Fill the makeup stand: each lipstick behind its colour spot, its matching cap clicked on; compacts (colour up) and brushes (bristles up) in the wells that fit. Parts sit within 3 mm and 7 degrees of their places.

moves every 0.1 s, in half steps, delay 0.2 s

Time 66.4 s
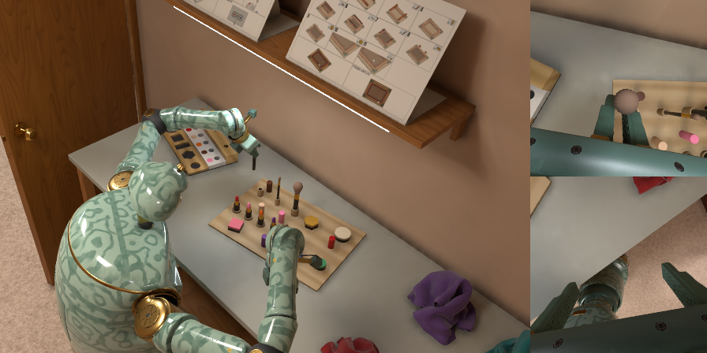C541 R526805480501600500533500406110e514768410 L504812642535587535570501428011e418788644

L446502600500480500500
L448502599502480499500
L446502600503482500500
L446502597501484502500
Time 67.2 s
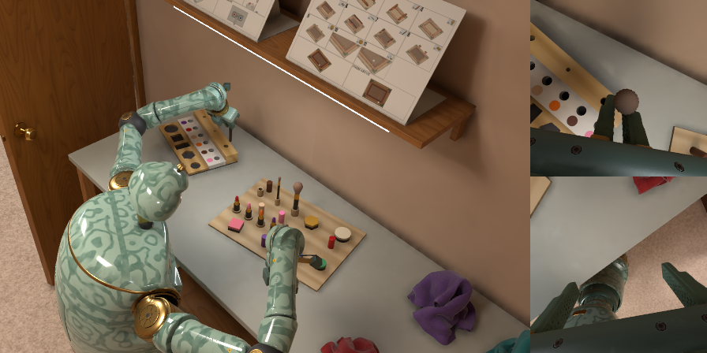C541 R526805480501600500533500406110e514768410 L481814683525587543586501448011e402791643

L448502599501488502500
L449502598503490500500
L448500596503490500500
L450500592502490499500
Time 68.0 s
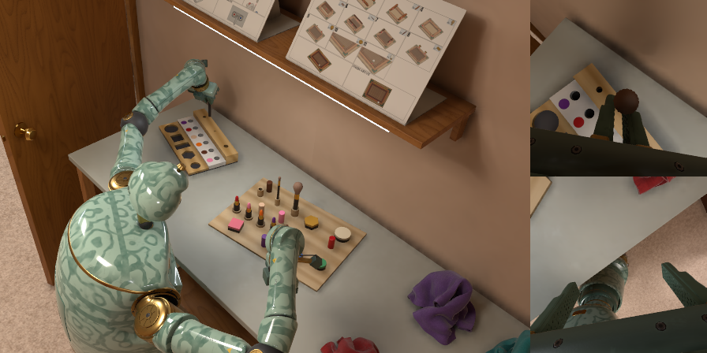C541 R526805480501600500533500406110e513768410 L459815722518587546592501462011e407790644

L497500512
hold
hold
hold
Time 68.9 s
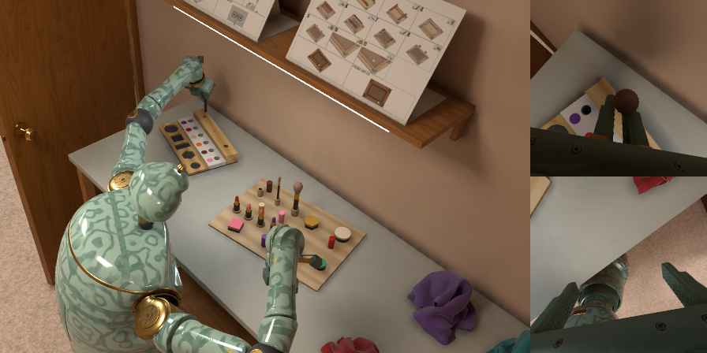C541 R526805480501600500533500406110e514769410 L457816727517587547593502463011e409789644

L494508495
L496510498
L497510500
L500510500
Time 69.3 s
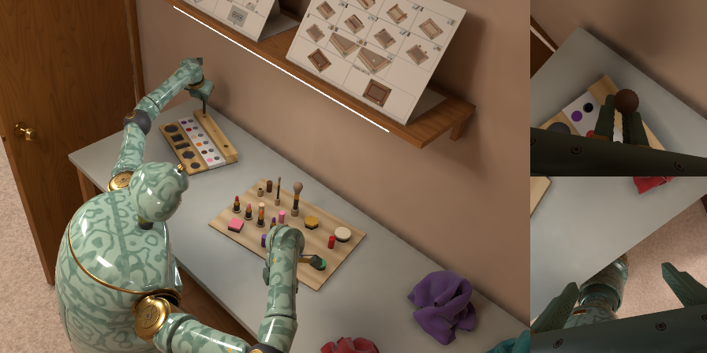C541 R526805480501600500533500406110e514769410 L455818726516587547593503463011e407790644

L500510500
L499510498
L499512498
L499512498
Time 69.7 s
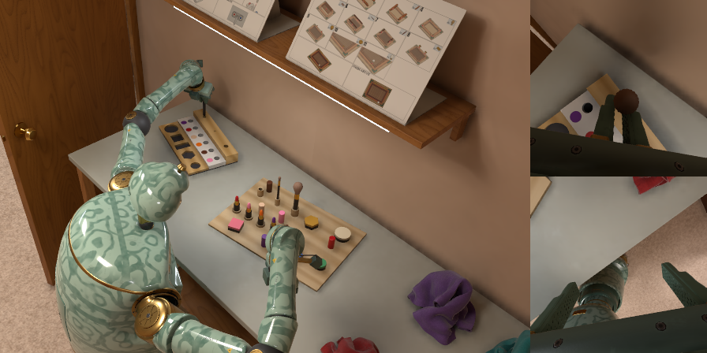C541 R526805480501600500533500406110e514769410 L455821726516587547593503463011e406791644

L500510500
L500510500
L500510500
L499512498
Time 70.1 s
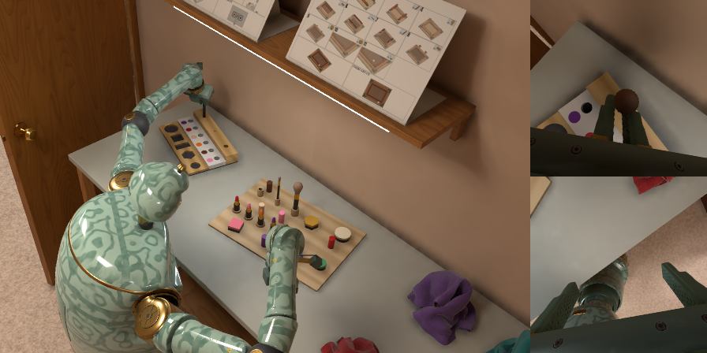C541 R526805480501600500533500406110e514769410 L455823726516587547593503463011e406792644

L499510498
L497510500
L498510501
L500512500
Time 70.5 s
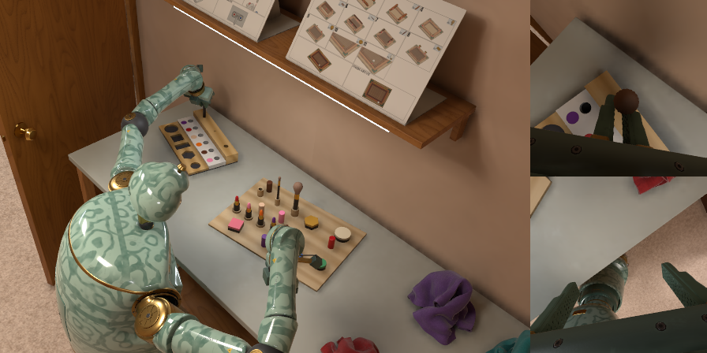C541 R526805479501600500533500406110e514769410 L455826726516587547593503463011e405792644

L499512498
L499510498
L497510500
L500510500
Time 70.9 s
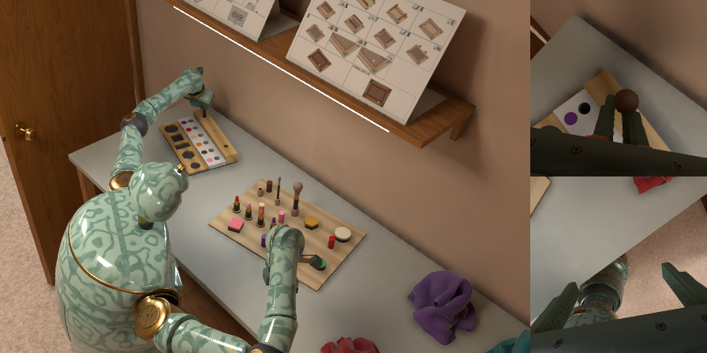C541 R526805480501600500533500406110e514769410 L455828726516587547593503463011e404793644

L500512500
L500510500
L499510498
L499510498
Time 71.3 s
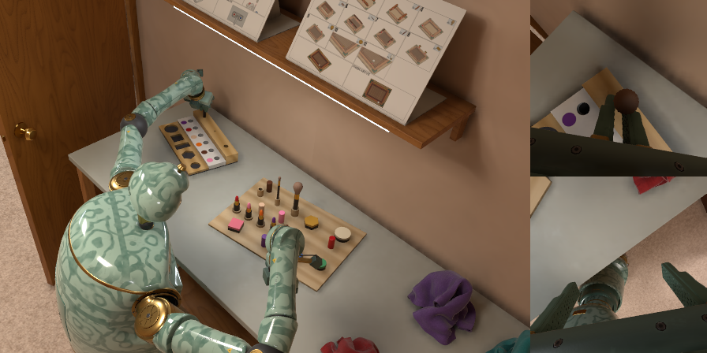C541 R526805480501600500533500406110e514769410 L455831726516587547593503463011e404793644

hold
hold
hold
L500500500500500500500
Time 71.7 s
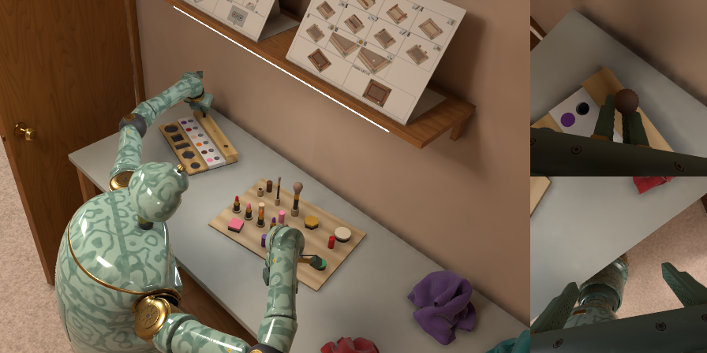C541 R526805479501600500533500406110e514768410 L455832726516587547593503464011e403794644

hold
hold
hold
L500500500500500500521
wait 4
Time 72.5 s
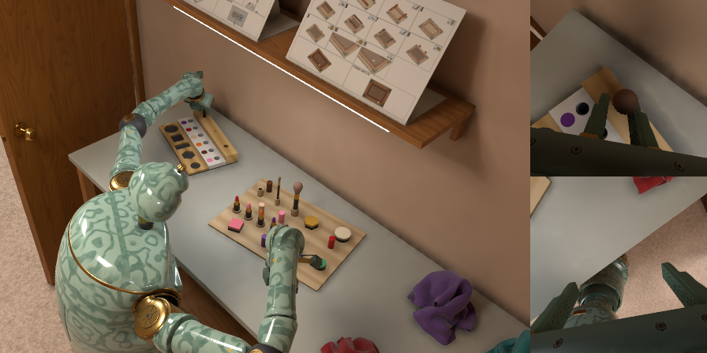C541 R526805480501600500533500406110e514769410 L455832726516587547593503464032e403794644

hold
L497486500
L497470500
L500440500
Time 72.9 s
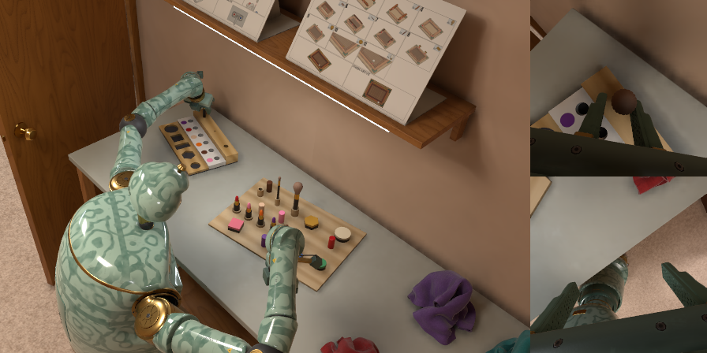C541 R526805480501600500533500406110e514769410 L455832726516587547593503464032e403794644

L502414499
L500400497
L501404494
L509424481498502501500
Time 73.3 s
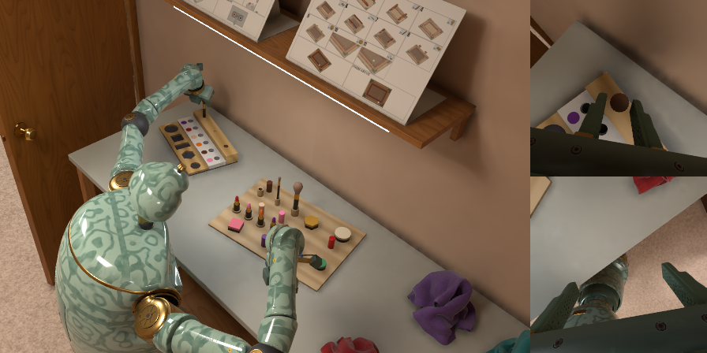C541 R526805480501600500533500406110e514768410 L455818726516587547593503463032e408790644

L522448465498504501500
L537476439498506501500
L550494418497506502500
L556502406497508502500
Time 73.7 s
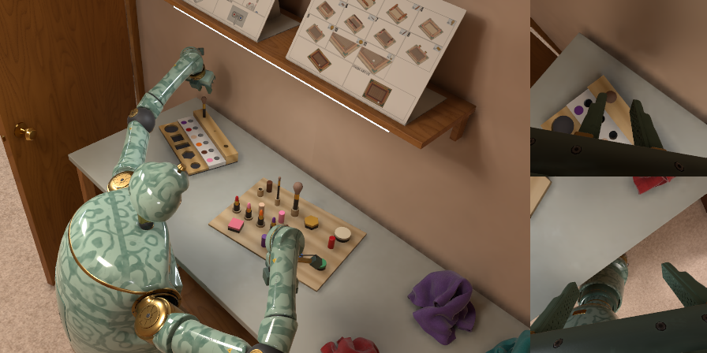C541 R526805480501600500533500406110e514768410 L459804721517587546592502461032e410787644

L561504403496510501500
L561506400494512502500
L561506400494514502500e506496501
L561506400494514502500e508494501
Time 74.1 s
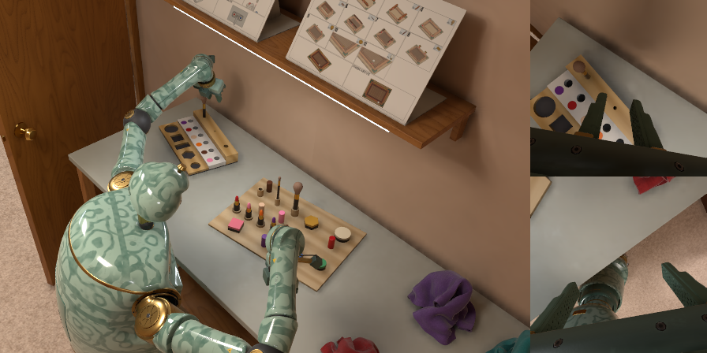C541 R526805480501600500533500406110e514768410 L471804702518588544590503456032e407789644

L560506398494514502500e518490502
L561506400494514502500
L561504400494516502497
L561504400494518502500
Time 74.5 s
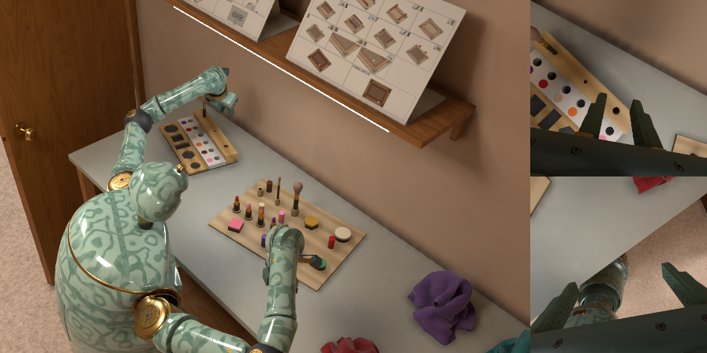C541 R526805479501600500533500406110e514768410 L484805682521590539585503447032e411787644

L561506400494518502500
L560506401494518502500
L560506401495518503500
L560504401497520502500
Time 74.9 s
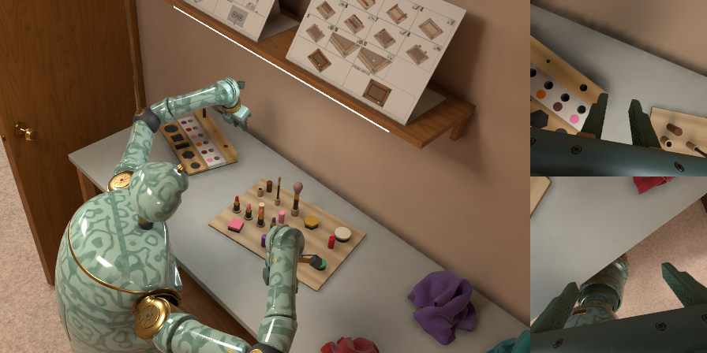C541 R526805479501600500533500406110e514768410 L497806662524591534578502437029e419786643

L560502401497520502500
L558502402497520502500e557478484
L560504401495520503500e564480479
L558502402495520503500
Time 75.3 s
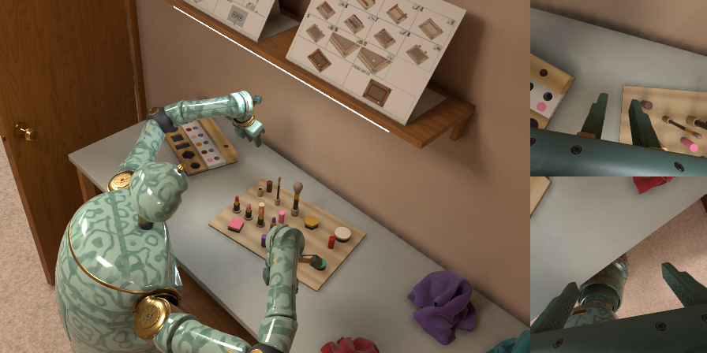C541 R526805480501600500533500406110e514768410 L512807639527592527567502426029e432782641

L556504406497520502500
L548508419498516501500
L538514433498514501500
L525516455
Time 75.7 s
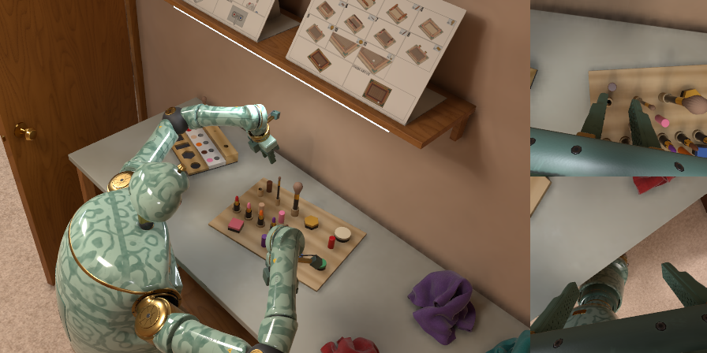C541 R526805479501600500533500406110e514768410 L522808622528593522558502418029e446780635

L514516475497506500500
L505508489
hold
hold
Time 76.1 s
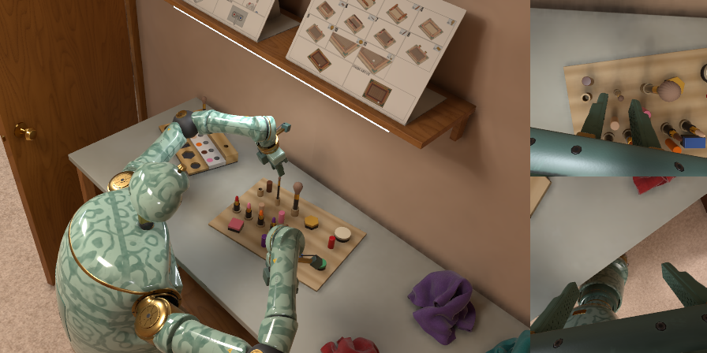C541 R526805479501600500533500406110e514768410 L528812614528594519553501415029e450781633

hold
L500524500
L500550500500500500496
L500574500
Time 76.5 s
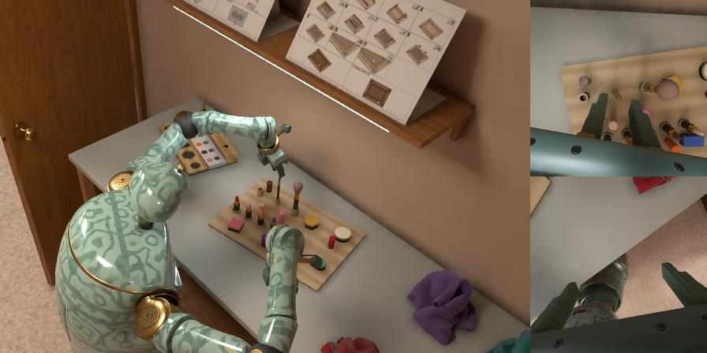C541 R526805479501600500533500406110e514768410 L528813614529594519553501415029e450782634

L500584500
L500574500
L499552498
L497530500
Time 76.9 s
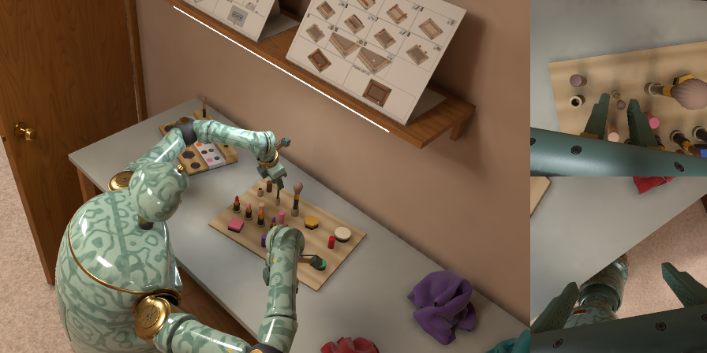C541 R526805480501600500533500406110e514769410 L528829614528594519553501415025e449791635

L497514500
hold
hold
L499498498499500498475
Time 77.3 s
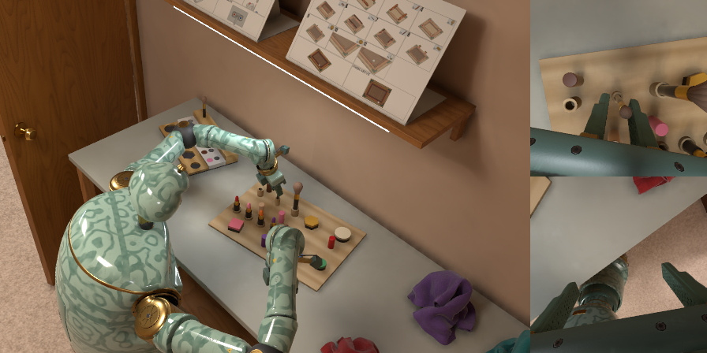C541 R526805480501600500533500406110e514768410 L528833614529594519553501415025e449793636

hold
L500500500500500500500
hold
hold
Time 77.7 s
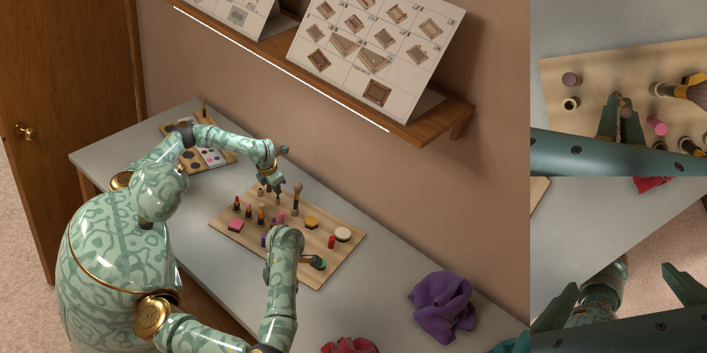C541 R526805479501600500533500406110e514768410 L528833614529594519553501415007e449793636

hold
L498486501
L497468500
L497438500
L497420502
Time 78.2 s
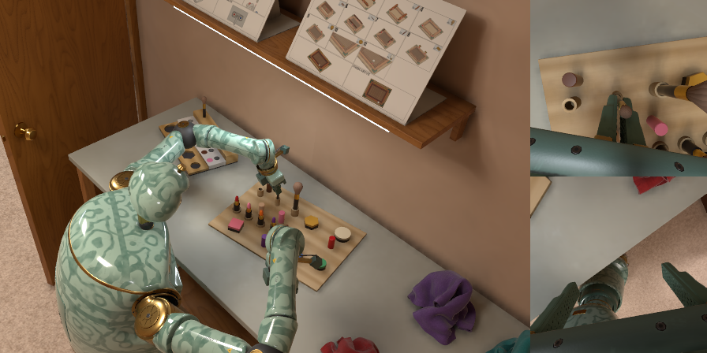C541 R526805480501600500533500406110e514769410 L528832614529594519553501415007e449792636

L492422513500498500500
L483442527500496500500
L464466553500490500500
L449486576500488500500
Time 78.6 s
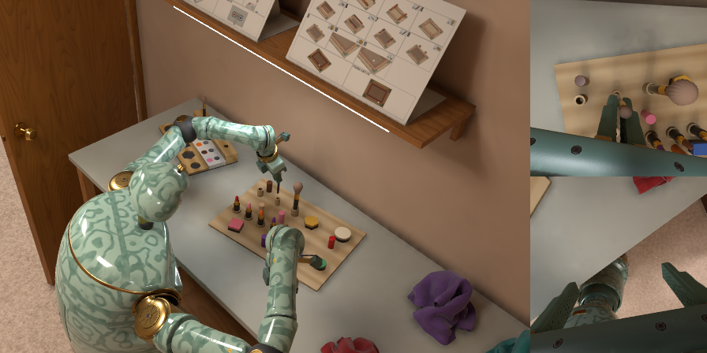C541 R526805479501600500533500406110e514768410 L527817615529594519553501415007e448784635

L439498590500486500500
L436502597501484502500
L436502597501484502500
L435502595501484502500
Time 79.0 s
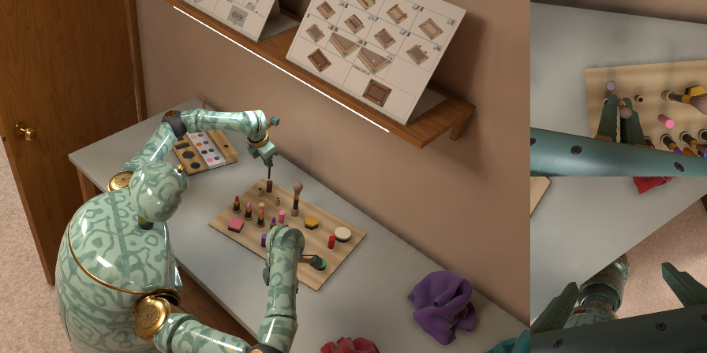C541 R526805480501600500533500406110e514769410 L516815631527594521560500420007e434786641

L435504595500484500500
L436504597500484500500
L438502596501484502500
L436502597501486502500
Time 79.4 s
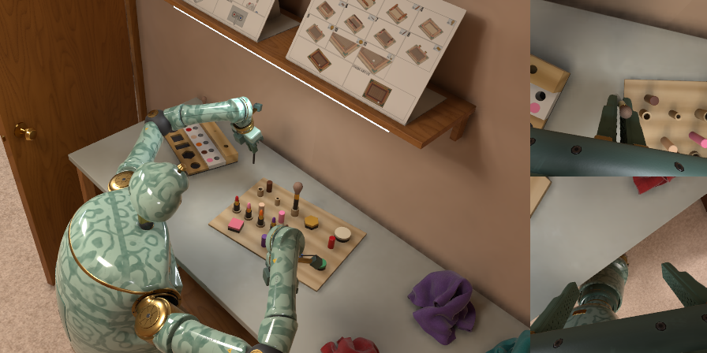C541 R526805479501600500533500406110e514769410 L502815651524594524569500428007e420789644

L437502594500486500500
L435504595502486499500
L435502595503488500500
L437502594501490502500
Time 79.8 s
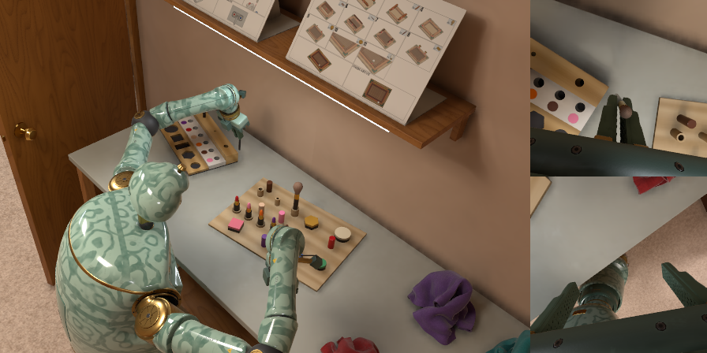C541 R526805479501600500533500406110e514769410 L489816671521594526576501435007e410791644

L437502594501490502500
L439502593503490500500
L446508580503492500500
L458514565502494499500
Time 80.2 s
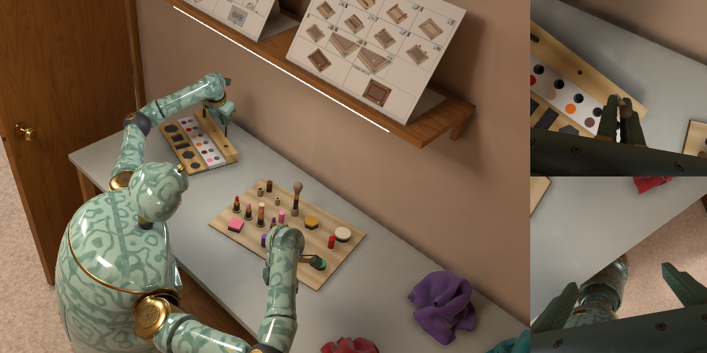C541 R526805480501600500533500406110e514769410 L475817691518594528581502441007e406792644

L471518543
L485516523
L495510506
hold
